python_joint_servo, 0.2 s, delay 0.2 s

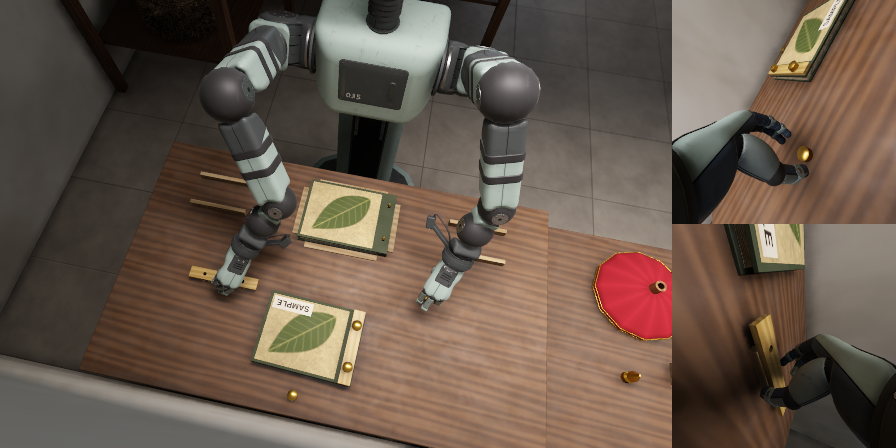R joints 120 5 26 102 54 20 -11, 553 -247 20, 0 -55 -83, 100 0 0, 23, tips 13 14 104, 12 64 105, 5 36 62, -8 34 55. L joints 137 -1 -16 120 -29 16 -27, 492 215 43, 1 0 -100, -94 33 -1, 42, tips 13 -12 105, 20 -66 105, 5 -66 105, -8 -34 55. Torso joints 677. Base. Camera 802 45 1020, -40 -6 -91, -21 98 2
right.servo_j([2.094, 0.082, 0.449, 1.775, 0.947, 0.352, -0.192])
right.gripper.move(0.023)
right.move_thumb(0.013, 0.014, 0.104)
right.move_index(0.012, 0.064, 0.105)
right.move_middle(0.005, 0.036, 0.062)
right.move_ring(-0.008, 0.034, 0.055)
left.servo_j([2.386, -0.013, -0.287, 2.102, -0.507, 0.288, -0.476])
left.gripper.move(0.042)
left.move_thumb(0.013, -0.012, 0.105)
left.move_index(0.020, -0.066, 0.105)
left.move_middle(0.005, -0.066, 0.105)
left.move_ring(-0.008, -0.034, 0.055)
torso.move(0.677)
base.move(0.000, 0.000, 0.000)

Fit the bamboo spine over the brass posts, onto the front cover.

right.servo_j([2.095, 0.082, 0.450, 1.776, 0.947, 0.351, -0.193])
right.move_index(0.013, 0.065, 0.105)
left.servo_j([2.383, -0.017, -0.283, 2.090, -0.502, 0.283, -0.465])
left.move_index(0.020, -0.067, 0.105)
left.move_middle(0.005, -0.067, 0.105)
